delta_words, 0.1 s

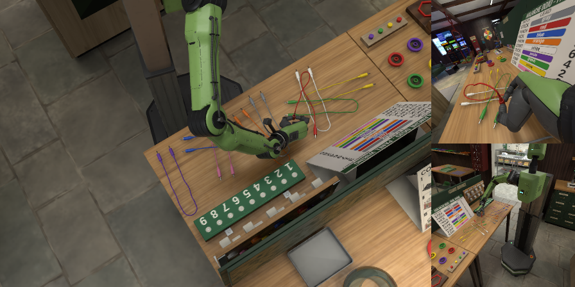R 184 1626 724, 0 64 76, 100 -1 1, 1, tips 18 35 106, 18 57 108, 6 46 62, -10 44 55. Base. Camera 2512, -5 93 36, 100 6 0

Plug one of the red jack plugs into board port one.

R right 8 down 2 near 60 cw 4 tipright 1 close 1t501516490i503486490m500499501r500500500 B500500500
